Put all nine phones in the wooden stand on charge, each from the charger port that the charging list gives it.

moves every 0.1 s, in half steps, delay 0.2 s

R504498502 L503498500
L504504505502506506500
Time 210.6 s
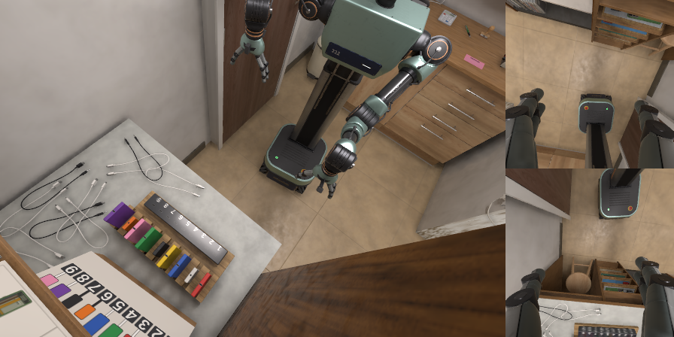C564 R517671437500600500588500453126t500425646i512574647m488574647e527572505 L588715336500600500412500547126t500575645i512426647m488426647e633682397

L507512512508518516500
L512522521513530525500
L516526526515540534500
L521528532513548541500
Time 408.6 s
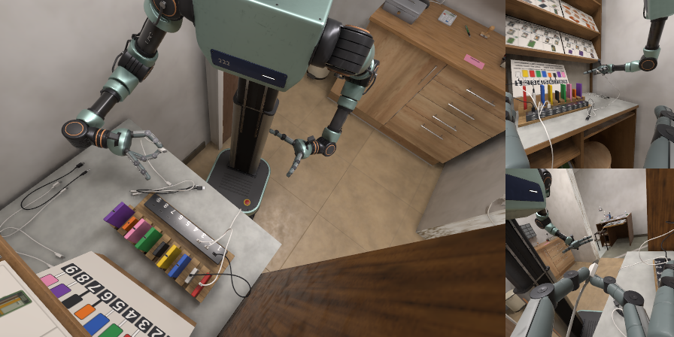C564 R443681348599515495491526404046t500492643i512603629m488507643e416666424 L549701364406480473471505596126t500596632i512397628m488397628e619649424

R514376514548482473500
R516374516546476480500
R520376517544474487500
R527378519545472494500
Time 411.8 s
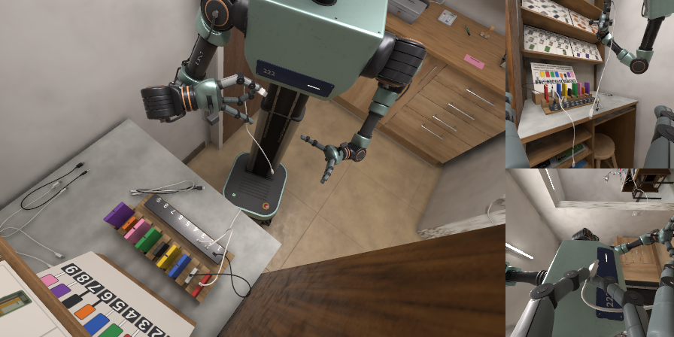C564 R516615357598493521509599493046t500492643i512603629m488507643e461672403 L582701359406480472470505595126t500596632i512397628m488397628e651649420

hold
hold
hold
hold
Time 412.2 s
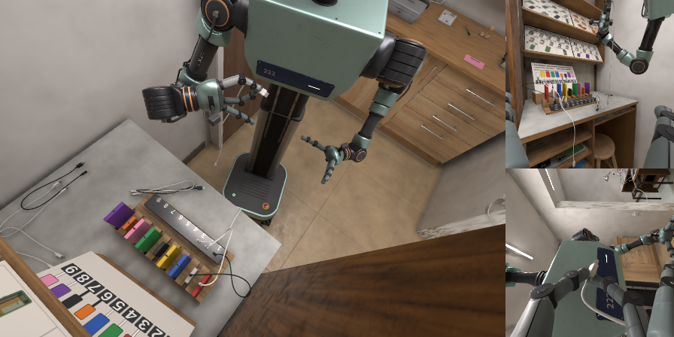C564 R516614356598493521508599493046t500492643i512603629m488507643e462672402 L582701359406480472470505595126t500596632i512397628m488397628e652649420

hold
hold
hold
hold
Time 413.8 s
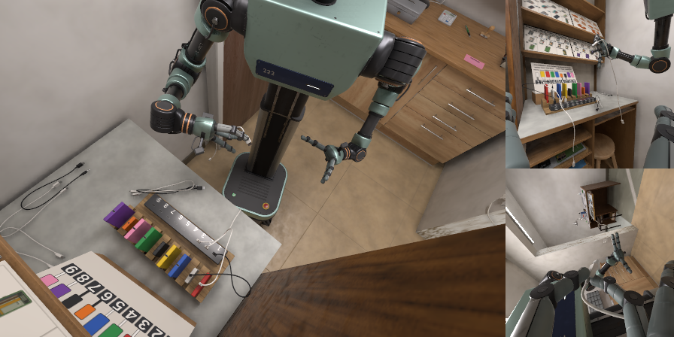C564 R511656344597517484486597522046t500492643i512603629m488507643e458670428 L582701359406480472470505595126t500596632i512397628m488397628e652649420

R470602473515520524500
R468602477515518524500
R466602481518518524500
R463606481523518525500
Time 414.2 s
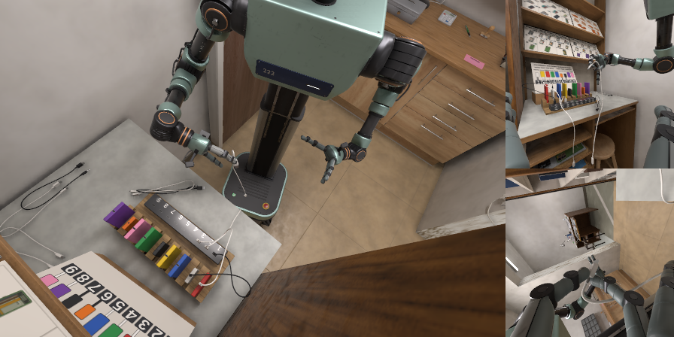C564 R504679337589536471475590535046t500492643i512603629m488507643e462671431 L582701359406480472470505595126t500596632i512397628m488397628e652649420

R462602479528520524500
R455592467535528520500
R448576453541536518500
R442546431541542512500
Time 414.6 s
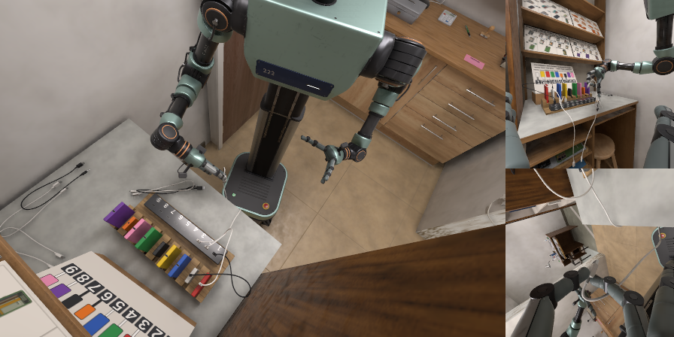C564 R496700333578553468467579551046t500492643i512603629m488507643e467673429 L582701359406480472470505595126t500596632i512397628m488397628e652649420

R440516412536548506500
R439500402530550501500
R444498404523544496500
R450512406516536494500
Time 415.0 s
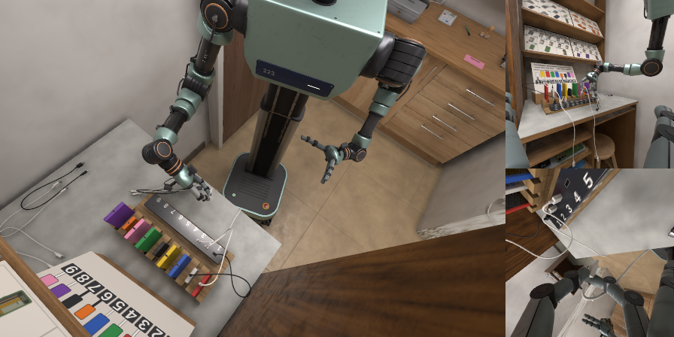C564 R481712316561570463487555583046t500492643i512603629m488507643e469676415 L582701359406480472470505595126t500596632i512397628m488397628e652649420

R454532411510530497500
R464554429507520499500
R476566450503510500500
R489560471
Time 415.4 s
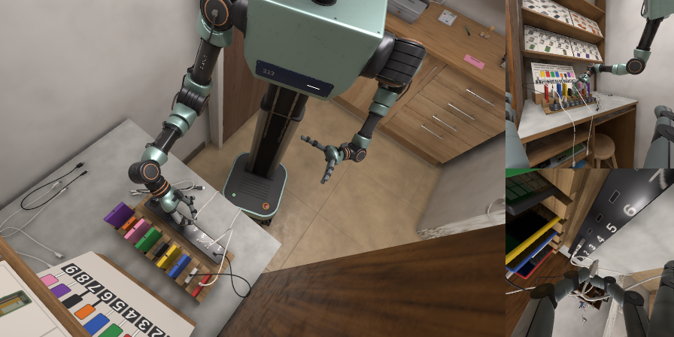C564 R471717295554572457510545589046t500492643i512603629m488507643e468674397 L582701359406480472470505595126t500596632i512397628m488397628e652649420

R494544489
R497522500
hold
R501498502
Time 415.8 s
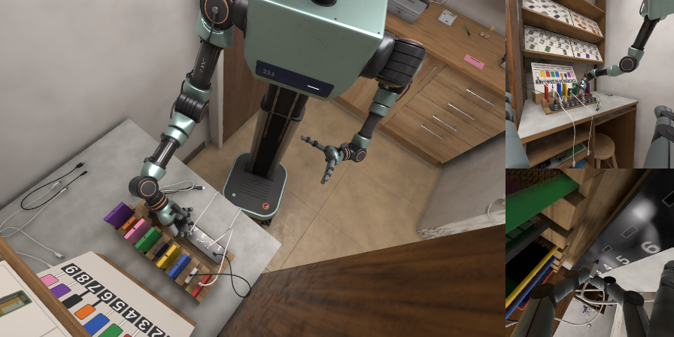C564 R468728290553573457513544589046t500492643i512603629m488507643e468671387 L582701358406480472470505595126t500596632i512397628m488397628e652649420

hold
hold
hold
hold
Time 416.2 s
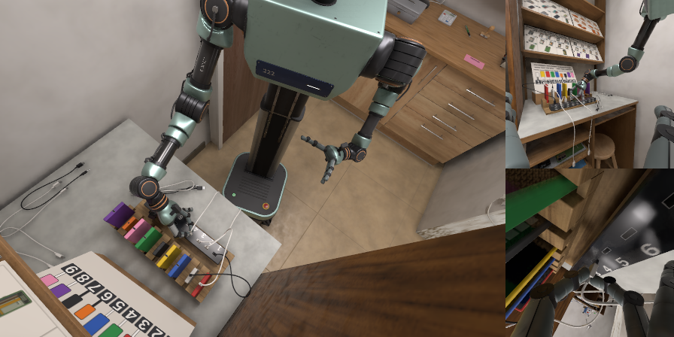C564 R468729290553573456513544589046t500492643i512603629m488507643e468671387 L582701359406480472470505595126t500596632i512397628m488397628e652649420

hold
hold
hold
hold
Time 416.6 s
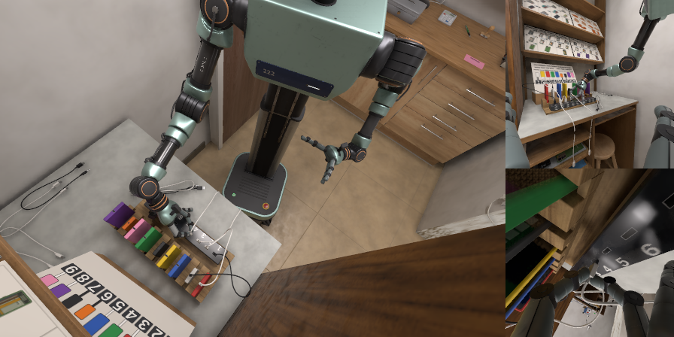C564 R468729290553573456513544589046t500492643i512603629m488507643e468671387 L582701359406480472470505595126t500596632i512397628m488397628e652649420

hold
hold
hold
hold
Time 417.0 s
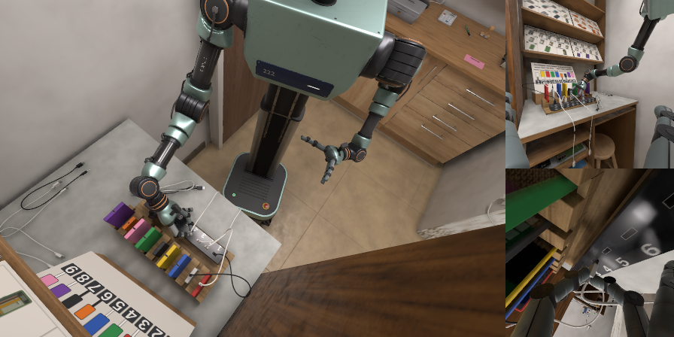C564 R468729290553573456513544589046t500492643i512603629m488507643e468671387 L582701359406480472470505595126t500596632i512397628m488397628e652649420

R500494497499498498500
R502492493497496497500
R501496494499496498500
R502502499
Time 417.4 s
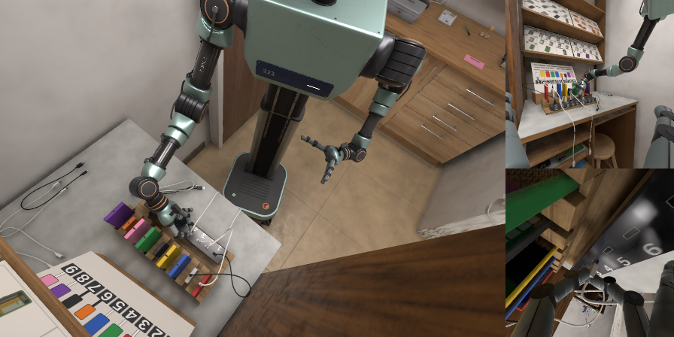C564 R468728289554572456512545589046t500492643i512603629m488507643e468671386 L582701359406480472470505595126t500596632i512397628m488397628e652649420

R501506502
R500508503
R500510503
R500512500
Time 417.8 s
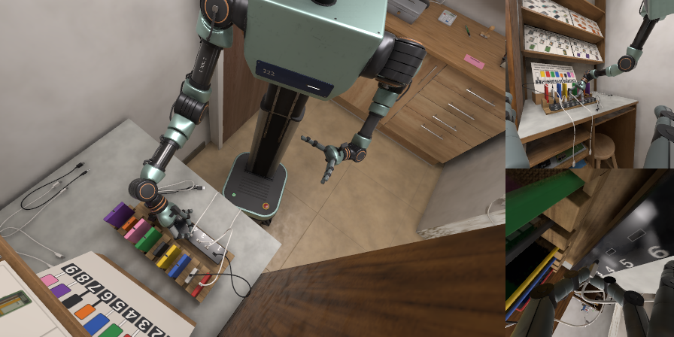C564 R468729288555572457511545589046t500492643i512603629m488507643e468670384 L582701359406480472470505595126t500596632i512397628m488397628e652649420

R500514500
R500518500t500496501
R500522500t500496500
R500522500t500499499
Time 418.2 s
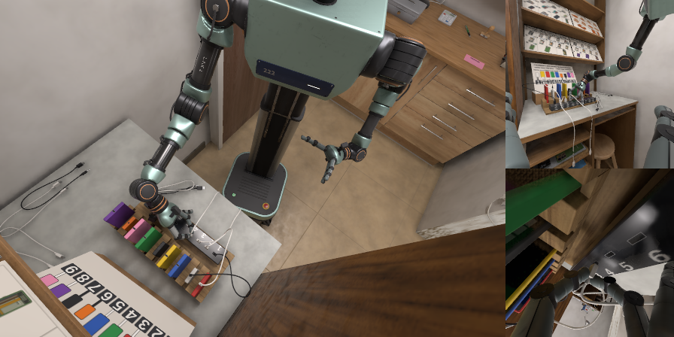C564 R468730288555571457511545589046t500492643i512603629m488507643e468670384 L582701359406480472470505595126t500596632i512397628m488397628e652649420

R499512498t500507496
Rt500515493
Rt500521491
hold
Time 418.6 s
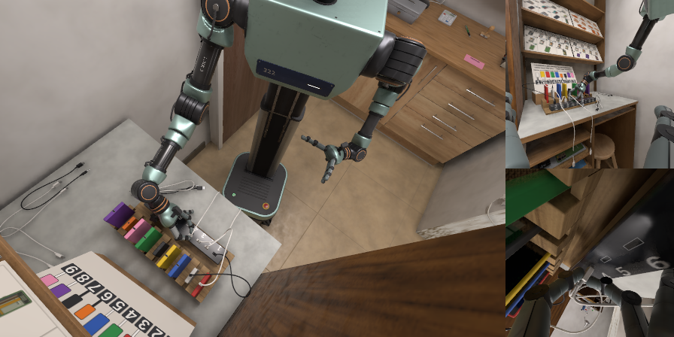C564 R469732289555571457511545589051t500484644i512603629m488501640e468669383 L582701359406480472470505595126t500596632i512397628m488397628e652649420

R496502498t500506500
R494498499t500508499
Rt500512497
R497498500t500516493
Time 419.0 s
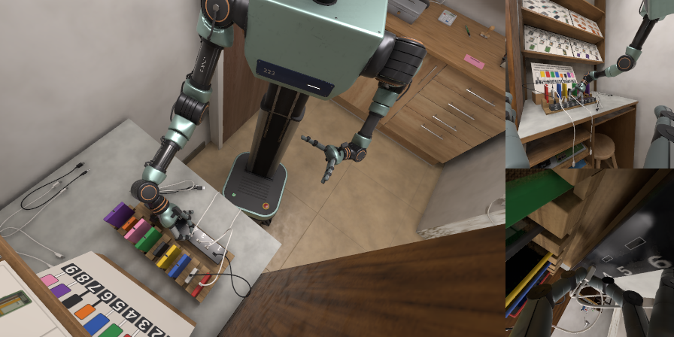C564 R469732288555572457511545589049t500487645i512603629m488504641e468669383 L582701359406480472470505595126t500596632i512397628m488397628e652649420

Rt500516492
Rt500514493
hold
hold
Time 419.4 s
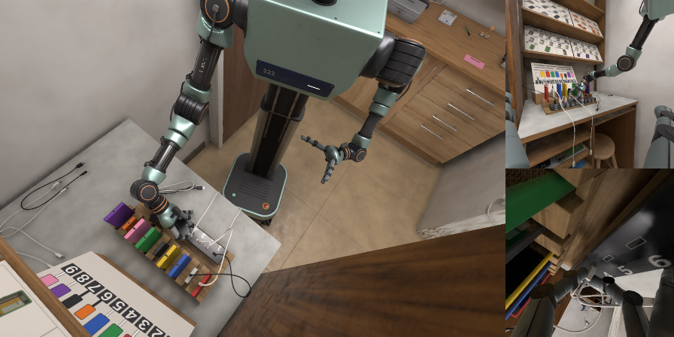C564 R468732288555572457511545589048t500489645i512603629m488505642e468670383 L582701359406480472470505595126t500596632i512397628m488397628e652649420

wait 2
R498508501
R498514501
R498516501
R497518500
R497520500
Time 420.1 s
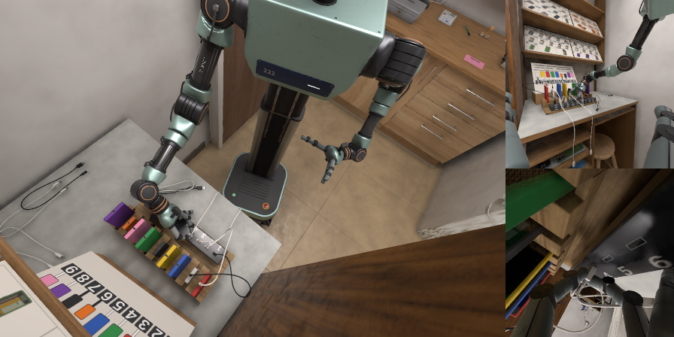C564 R469732288555572457511545589048t500489645i512603629m488505642e468669383 L582701359406480472470505595126t500596632i512397628m488397628e652649420

R497522500
R497524500t500500499
R497524500t500503497
Rt500507495
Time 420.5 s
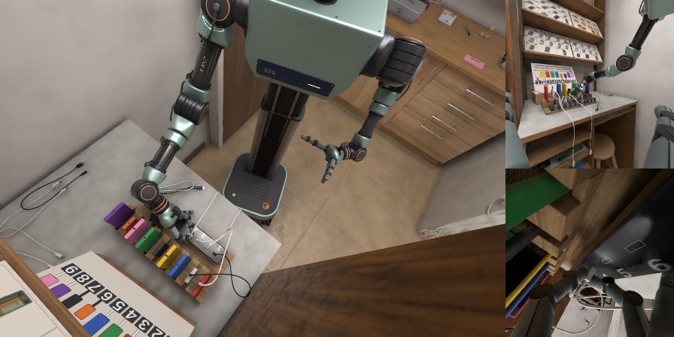C564 R469733288555571456511546588048t500488645i512603629m488504641e468669382 L583701359406480472470505595126t500596632i512397628m488397628e652649420

R496512495t500512494
Rt500517492
Rt500522490
R496504495
R496500498
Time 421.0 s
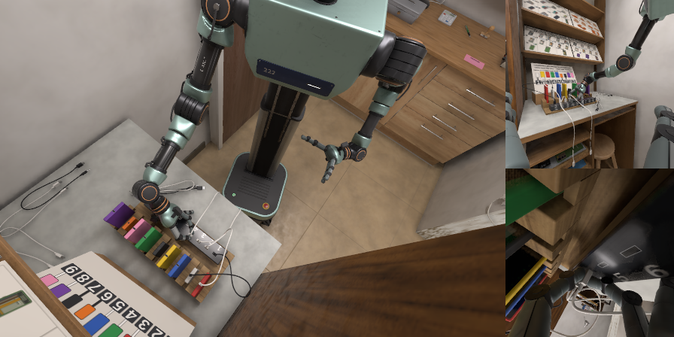C564 R469734289555571457511545589050t500485644i512603629m488502640e468669382 L583701359406480472470505595126t500596632i512397628m488397628e652649420

R497500500
R497500500
hold
hold
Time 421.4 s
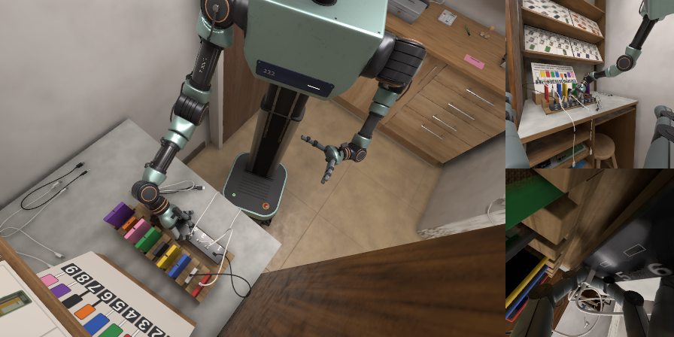C564 R469734288555572457511545589047t500490644i512603629m488505641e468669383 L582701359406480472470505595126t500596632i512397628m488397628e652649420

Rt500497500m500512502
Rt500495500m500510501
Rt500494500i500502498m500510500
Rt500497500i500505495m500511500
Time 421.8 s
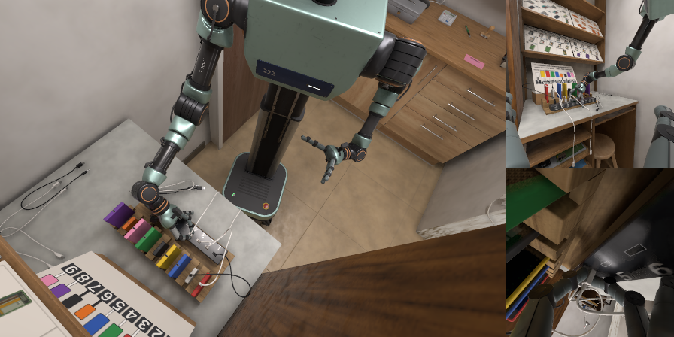C564 R468734288555572457511545589050t500489644i512603629m488509642e468669382 L582701359406480472470505595126t500596632i512397628m488397628e652649420

Rt500501500m500514502
Rt500503500i500503496m500517504
Rt500503500i500501499m500519505
Ri500499501m500519504
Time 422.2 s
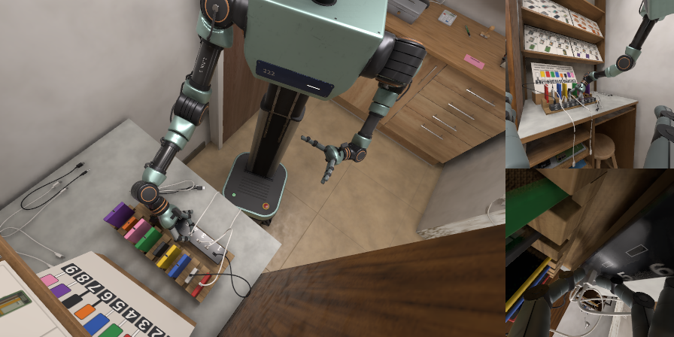C564 R468733288555572457511545589059t500485644i512607625m488516640e468669382 L582701359406480472470505595126t500596632i512397628m488397628e652649420

Ri500499500m500519504
Ri500498502
Rm500516504
Rm500514504
